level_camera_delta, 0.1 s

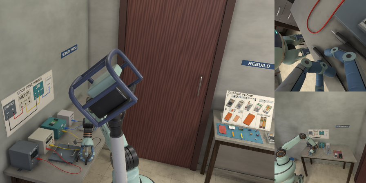R -255 1189 1338, 6 77 -64, -8 64 77, 28, tips 0 25 111, 19 9 145, -18 8 145. Base. Camera 2006, 3 43 90, 100 -8 0

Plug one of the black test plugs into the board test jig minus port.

R500502499500500500502t500500500i497503502m499506502 B500500500
